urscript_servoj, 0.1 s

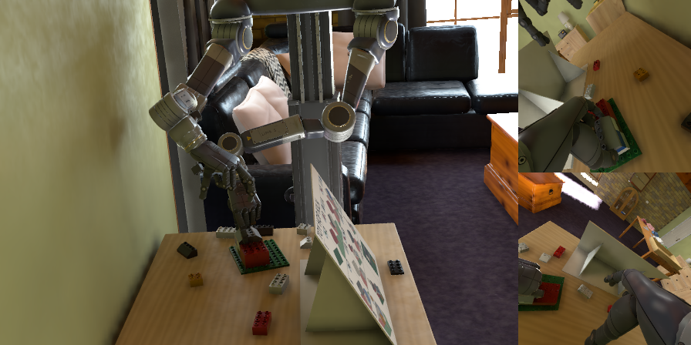R joints 15 66 -39 39 71 -89 -77, 620 -128 235, 0 0 -100, 5 100 0, 96, tips 15 -12 123, 24 105 124, 6 106 125, -10 40 66, -21 39 59. L joints -34 46 -55 46 -1 -85 101, 459 -144 62, 1 1 -100, -91 -42 -1, 42, tips 13 -8 124, 13 -86 125, 6 -45 63, -10 -43 56, -22 -42 51. Torso joints 648. Base. Camera 2017 255 777, -93 -20 -32, -19 98 -8
servoj([0.2692, 1.1469, -0.6775, 0.6768, 1.2459, -1.5562, -1.3476]) # right
rq_move(0) # right
set_thumb([0.015, -0.012, 0.123]) # right
set_index([0.024, 0.105, 0.124]) # right
set_middle([0.006, 0.106, 0.125]) # right
set_ring([-0.010, 0.040, 0.066]) # right
set_little([-0.021, 0.039, 0.059]) # right
servoj([-0.5926, 0.7965, -0.9671, 0.8097, -0.0121, -1.4842, 1.7704]) # left
rq_move(143) # left
set_thumb([0.013, -0.008, 0.124]) # left
set_index([0.013, -0.086, 0.125]) # left
set_middle([0.006, -0.045, 0.063]) # left
set_ring([-0.010, -0.043, 0.056]) # left
set_little([-0.022, -0.042, 0.051]) # left
set_torso([0.648])
set_base([0.000, 0.000, 0.0000])

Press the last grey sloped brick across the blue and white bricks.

servoj([0.2752, 1.1384, -0.6787, 0.6916, 1.2441, -1.5579, -1.3431]) # right
rq_move(20) # right
set_thumb([0.015, -0.003, 0.124]) # right
set_index([0.024, 0.097, 0.125]) # right
set_middle([0.006, 0.098, 0.125]) # right
set_ring([-0.010, 0.040, 0.065]) # right
set_little([-0.021, 0.039, 0.060]) # right
servoj([-0.5854, 0.7938, -0.9665, 0.8281, -0.0137, -1.4961, 1.7652]) # left
rq_move(115) # left
set_thumb([0.013, 0.000, 0.124]) # left
set_index([0.014, -0.093, 0.125]) # left
set_middle([0.006, -0.044, 0.068]) # left
set_ring([-0.010, -0.041, 0.060]) # left
set_little([-0.021, -0.040, 0.054]) # left
set_base([0.000, 0.000, 0.0002])
